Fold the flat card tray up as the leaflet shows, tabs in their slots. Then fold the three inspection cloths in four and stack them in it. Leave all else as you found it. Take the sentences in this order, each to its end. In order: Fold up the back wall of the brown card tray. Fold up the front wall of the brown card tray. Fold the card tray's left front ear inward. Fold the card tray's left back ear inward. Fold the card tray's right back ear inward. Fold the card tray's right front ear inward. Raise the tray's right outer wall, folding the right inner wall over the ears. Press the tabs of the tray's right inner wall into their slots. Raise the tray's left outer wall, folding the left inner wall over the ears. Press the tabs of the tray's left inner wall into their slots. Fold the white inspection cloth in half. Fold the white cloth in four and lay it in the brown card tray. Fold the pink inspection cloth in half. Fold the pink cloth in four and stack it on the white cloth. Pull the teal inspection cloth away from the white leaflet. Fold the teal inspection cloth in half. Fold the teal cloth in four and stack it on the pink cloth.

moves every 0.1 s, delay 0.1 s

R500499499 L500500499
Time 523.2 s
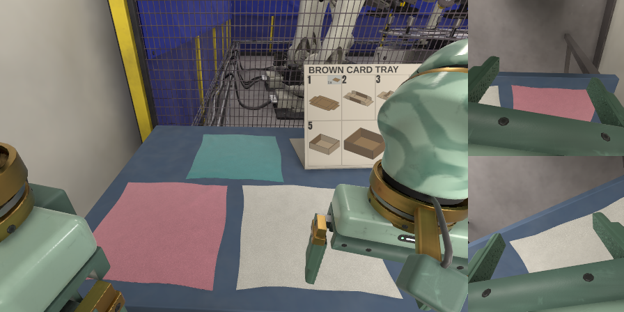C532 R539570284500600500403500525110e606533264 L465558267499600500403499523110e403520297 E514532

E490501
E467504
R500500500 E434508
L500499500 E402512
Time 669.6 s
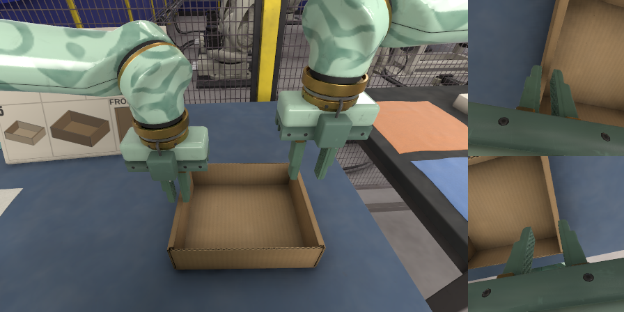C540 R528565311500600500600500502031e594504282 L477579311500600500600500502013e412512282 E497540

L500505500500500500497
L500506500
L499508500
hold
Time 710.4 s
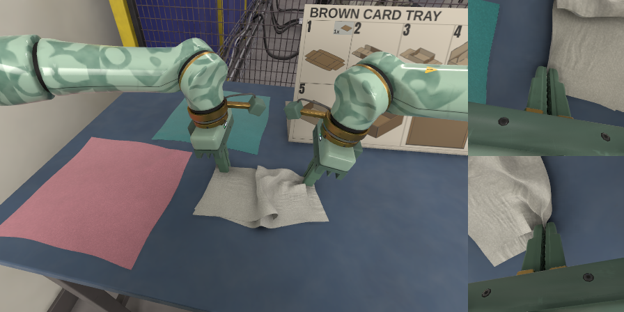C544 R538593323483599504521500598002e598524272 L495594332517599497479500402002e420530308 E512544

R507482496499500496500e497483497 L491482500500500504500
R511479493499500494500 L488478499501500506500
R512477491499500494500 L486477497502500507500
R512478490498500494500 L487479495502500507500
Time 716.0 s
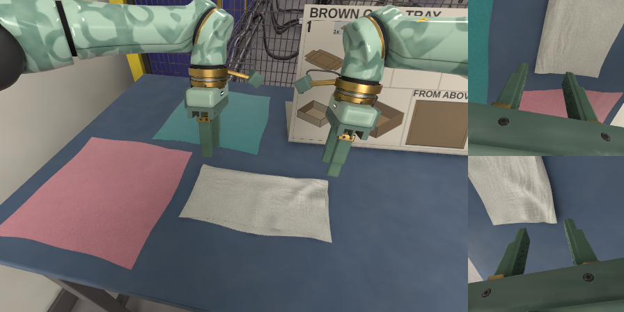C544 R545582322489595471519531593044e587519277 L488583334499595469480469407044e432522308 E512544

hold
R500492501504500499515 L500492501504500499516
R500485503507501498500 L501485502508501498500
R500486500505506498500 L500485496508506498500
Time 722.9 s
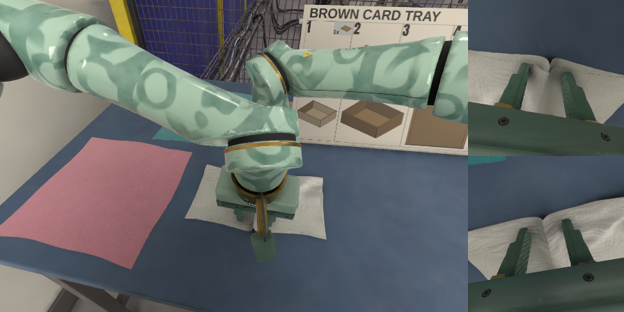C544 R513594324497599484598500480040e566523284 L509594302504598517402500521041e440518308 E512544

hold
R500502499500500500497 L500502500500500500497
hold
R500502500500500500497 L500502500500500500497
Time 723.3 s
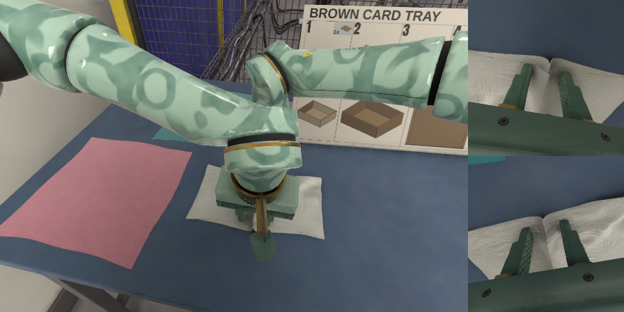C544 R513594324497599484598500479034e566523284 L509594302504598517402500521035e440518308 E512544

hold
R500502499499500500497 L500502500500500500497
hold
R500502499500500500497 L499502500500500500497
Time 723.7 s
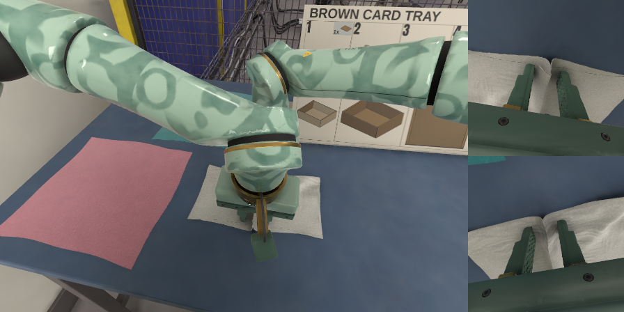C544 R513594324497599483598500479029e566523284 L509594302504598517402500521029e440518308 E512544

hold
R500502499500500500497 L500502500500500500497
hold
R500502500499500500497 L500502500500500500497
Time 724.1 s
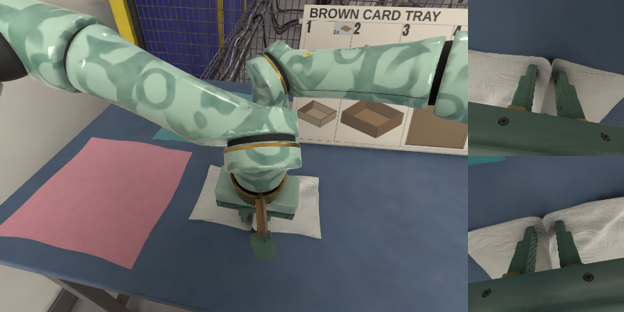C544 R513594324497599484598500479024e566523284 L509594302504598517402500521024e440518308 E512544

hold
R500502499500500500497 L500502500500500500497
hold
R500502499500500500497 L500502500499500501497
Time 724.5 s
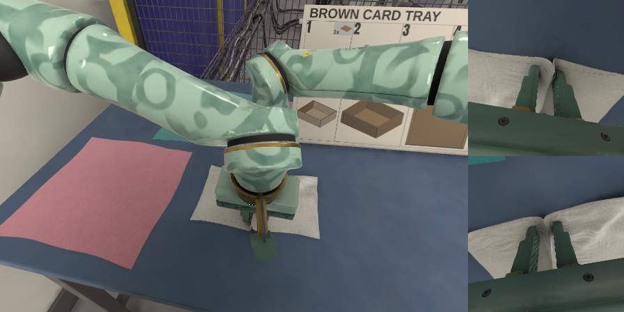C544 R513594324497599484598500479019e566523284 L509594302504598518402500521018e440518308 E512544

hold
R501502500499500500497 L499502500500500500497
hold
R500502499500500500497 L499502500500499500497
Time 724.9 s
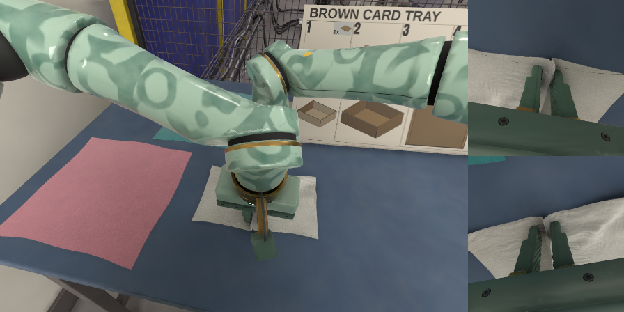C544 R513594324496599483598500479014e566523284 L509594302504598517402500521013e440518308 E512544

hold
R500502499500500500497 L500502499500500500497
hold
R500502500499500500497 L500502500500500500497
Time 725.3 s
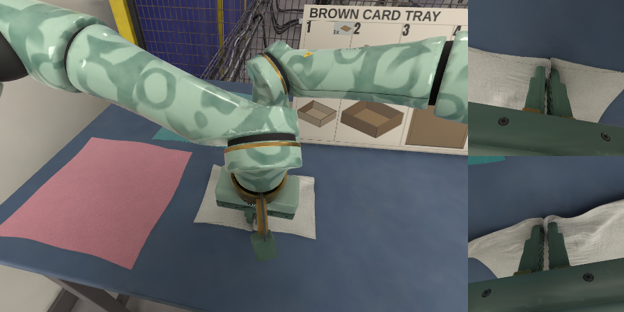C544 R513594324496599484598500479008e566523284 L509594302504598517402500521005e440518308 E512544

hold
hold
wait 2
L499502500500500500507
hold
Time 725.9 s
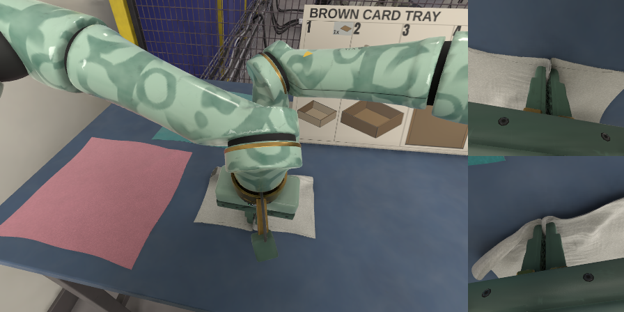C544 R513594324496598483598500479003e566523284 L509594302504598517402500521004e440518308 E512544

L500502500500500501507
hold
hold
R500500499500500500497 L499501500500500500504
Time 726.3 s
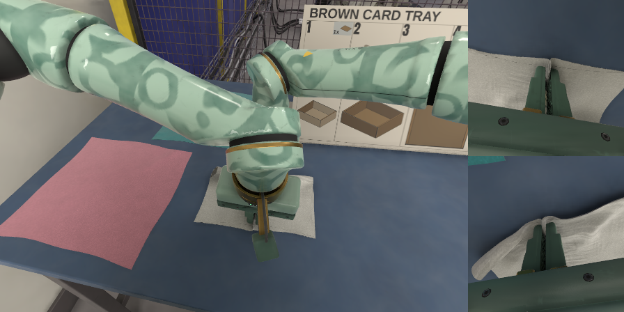C544 R513594324496598483598500479003e566523284 L509594302503598517402500521004e441518308 E512544

R500499499e499495499 L499499500
R500497500 L499498500
R499495499500499500504 L500496499
R500491499 L500491499
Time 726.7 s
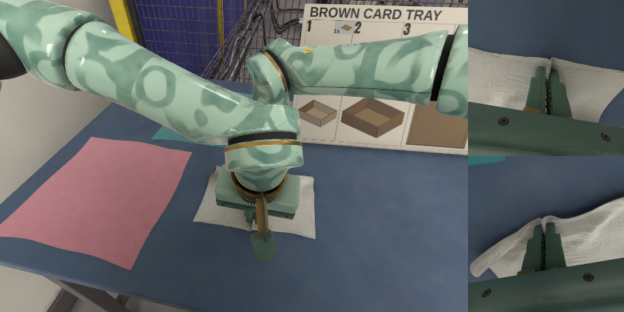C544 R513593323496598483598500479002e565521283 L509594302503598517402500521004e440517307 E512544

R500486499 L500485499
R500479500 L500479499
R500474500 L500474499
R500471499 L500472499
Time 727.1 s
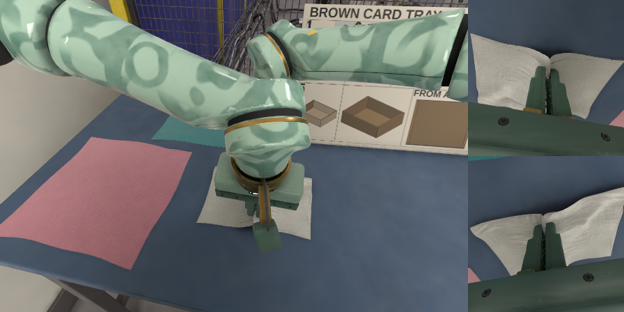C544 R513586323497598483598500480003e565518282 L509586301503598518402500521004e439514306 E512544

R500471499 L500471499
R500471500 L500471500
R500472500 L500471500
R500472500 L500472499
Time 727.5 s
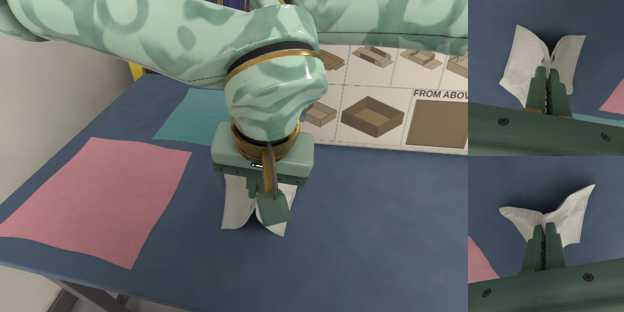C544 R513573323496598483598500480003e564511280 L509574302503598517402499521004e437507303 E512544

R500472499 L501472499
R502471499 L503471499
R504471499 L504471498
R505472499500501500500 L505472498
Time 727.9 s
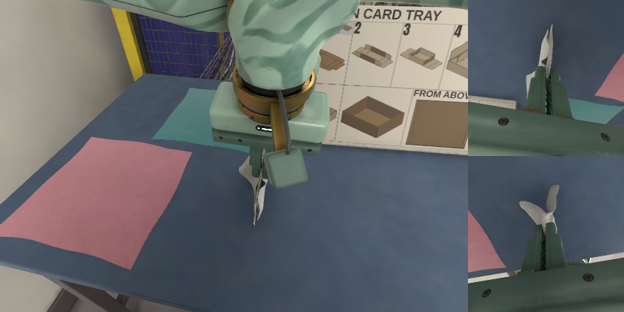C544 R514560323496598483598500480003e563505277 L510561301503598517402500521004e437500300 E512544

R506472498 L505472498
R506471498 L505472498
R505473499 L505474498
R503484499 L503484499
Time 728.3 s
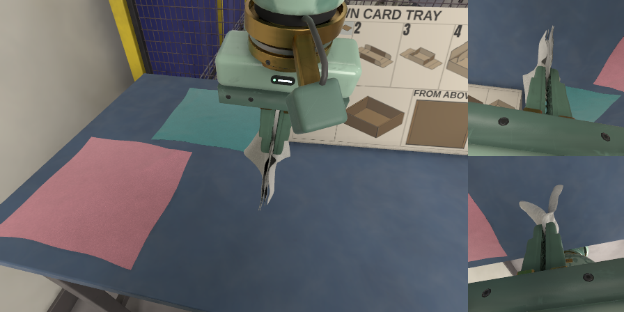C544 R516548323496598483598500479003e562500274 L512549301503598517402499521004e438494296 E512544

L501494500
R500500500
hold
hold
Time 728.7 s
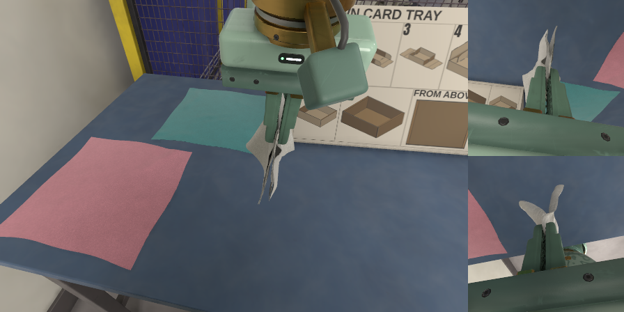C544 R517546322496598483598500479003e561498273 L512546301503598517402499521004e439492294 E512544

hold
hold
hold
hold
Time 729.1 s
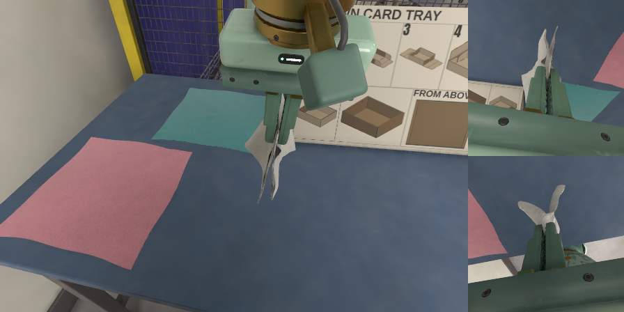C544 R517546322496598483598500479003e561498273 L512546301503598517402499521004e439492294 E512544

hold
hold
hold
hold
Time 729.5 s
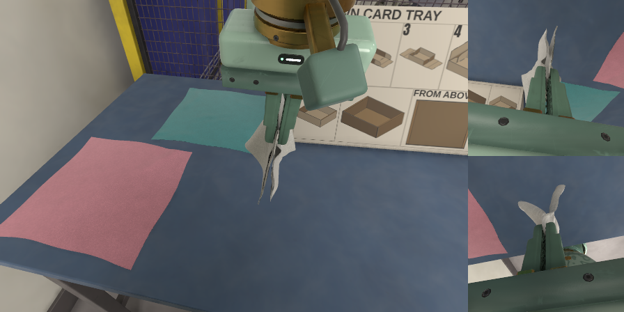C544 R517546322496598483598500479003e561498273 L512546301503598517402499521004e439492294 E512544

hold
B500497500
B500490500
B500482500
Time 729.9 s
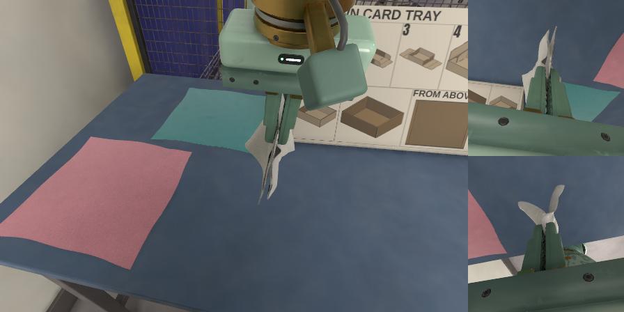C544 R517546322496598483598500479003e561498273 L513546301503598517402500521004e439492294 E512544

L502500498500500500500 B500474500
B500467500
B500460501
B500453501
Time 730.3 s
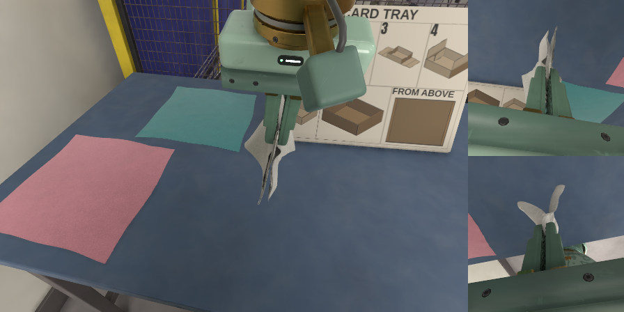C544 R517546322496598483598500479003e559498274 L512546301504598517402500521004e437492295 E512544

L501499499 B500448500
B500443500
B500438500
B500435501
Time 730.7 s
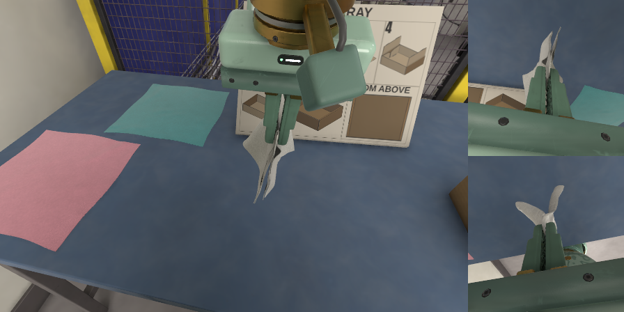C544 R517546322496598483598500479003e558498274 L512546301503598517402500521004e436492295 E512544

B500433501
B500431500
B500430500
B500430500
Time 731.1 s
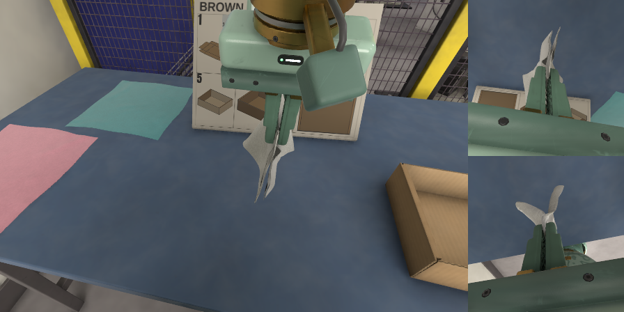C544 R517546322496598483598500479003e557498274 L512546301503598517402500521004e435492295 E512544

B500431501
B500434501
B500437500
B500441500
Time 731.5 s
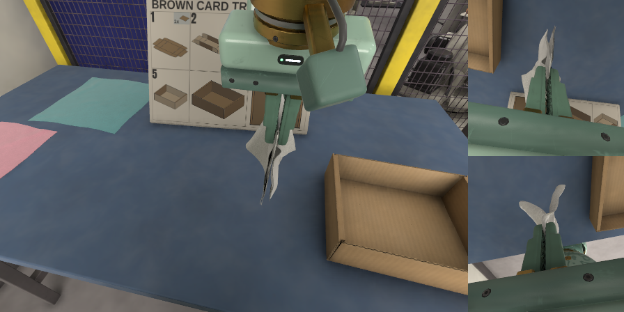C544 R517546322496598483598500479003e557498274 L512546301503598517402500521004e435492295 E512544

B500446500
B500451500
B500457500
B500464500
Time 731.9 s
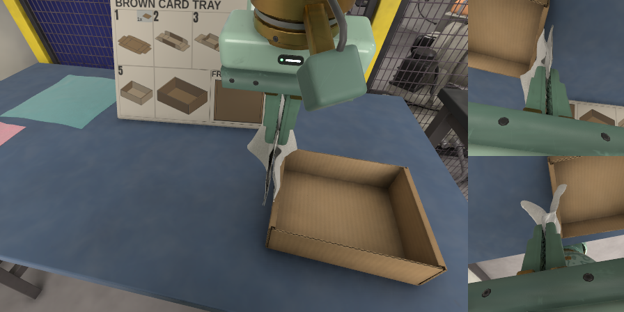C544 R517546322496598483598500479003e558498274 L512546301503598517402500521004e436492295 E512544

B500472500
B500480501
B500487501
hold
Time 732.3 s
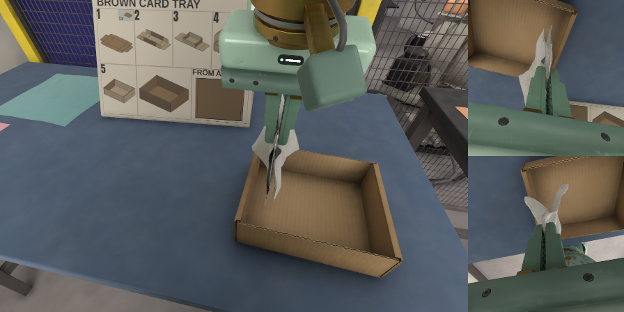C544 R517546322496598483598500479003e560498273 L512546301503598517402499521004e438492295 E512544

hold
hold
hold
hold
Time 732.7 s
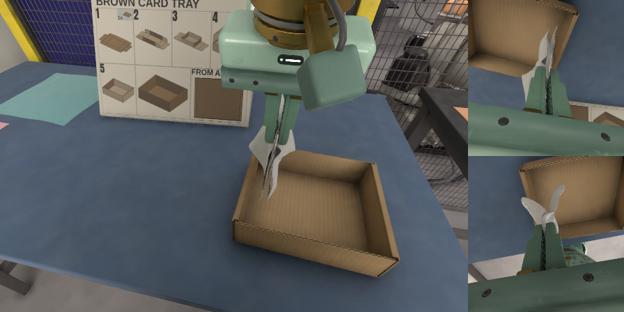C544 R517546322496598483598500479003e561498273 L512546301503598517402500521004e439492294 E512544

hold
hold
hold
hold
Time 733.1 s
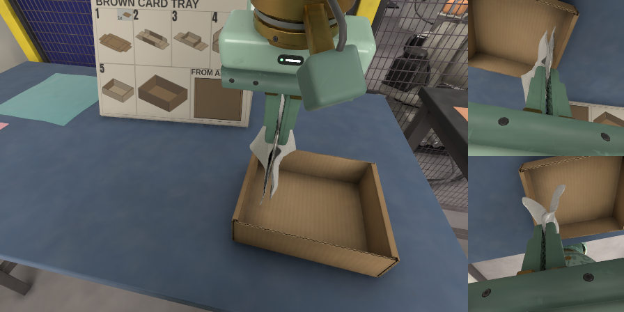C544 R517546322496598483598500479003e561498273 L512546301503598517402500521004e439492295 E512544

hold
hold
hold
hold
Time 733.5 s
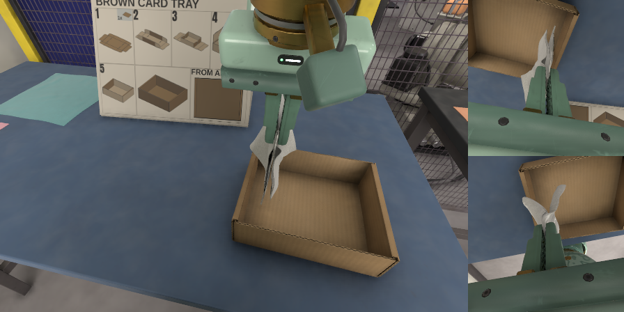C544 R517546322496598483598500479003e561498273 L512546301503598517402500521004e439492294 E512544

hold
hold
hold
hold
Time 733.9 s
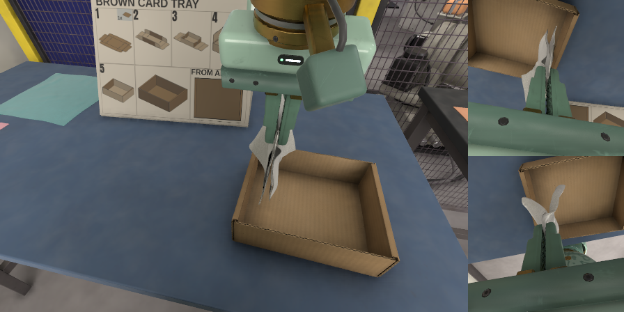C544 R517546322496598483598500479003e561498273 L512546301503598517402500521004e439492294 E512544

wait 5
R503508499502501506500 L501508499501501506500
R505517498503503512500 L503516498503503512500
R508520497503504515500 L506519497504503514500
R506519497504503515500 L504519497504503514500
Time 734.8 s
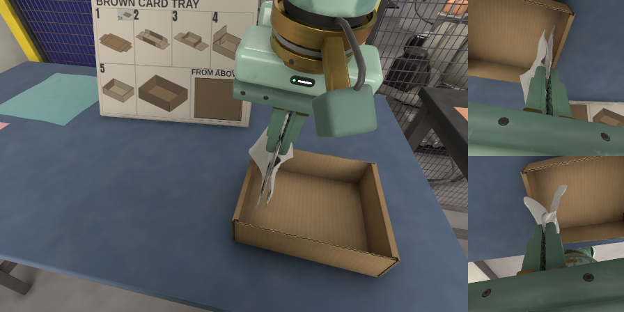C544 R518550322485598486597512477003e569500273 L513551300492598520404488524004e444492294 E512544

R502519498504502514500 L501519498503502513500
R500519499503501513500 L500519499503501513500
R499519499503500513500 L499519500504500512500
R500519499503500512500 L499518499504500511500
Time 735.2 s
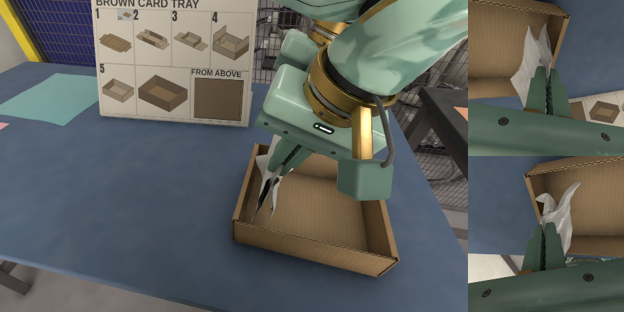C544 R520559322465593491591532476002e586509273 L514560300473593525409467525004e457491291 E512544

R500517499503500510500 L500516499503500510500
R500514499502500507500 L500514499502500507500
R500508499501500504500 L500508499501500503500
L500502499500500501500
